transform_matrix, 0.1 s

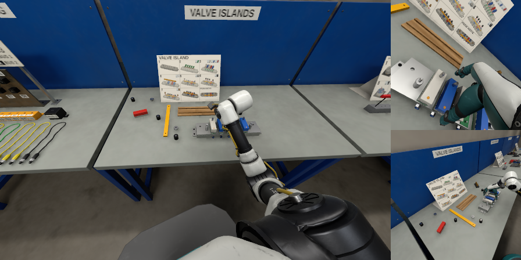R 492 -367 89, 0 0 -100, 95 -32 0, 96, tips 15 -10 124, 23 102 126, 6 105 125, -10 40 61, -22 40 56. Base. Head -23 46. Camera 88 -36 571, 61 -27 -74, -39 -92 2
matrix: 0.319 0.948 0.000 0.492 0.948 -0.319 -0.004 -0.367 -0.004 0.001 -1.000 0.089; gripper: 0.096; thumb: 0.015 -0.010 0.124; index: 0.023 0.102 0.126; middle: 0.006 0.105 0.125; ring: -0.010 0.040 0.061; little: -0.022 0.040 0.056
base: 0.000 0.000 0.000
head: -0.402 0.795

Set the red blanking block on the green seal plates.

matrix: 0.219 0.976 -0.001 0.502 0.976 -0.219 -0.003 -0.360 -0.003 0.000 -1.000 0.127; thumb: 0.015 -0.010 0.123; index: 0.023 0.104 0.125; ring: -0.010 0.040 0.063; little: -0.022 0.040 0.058
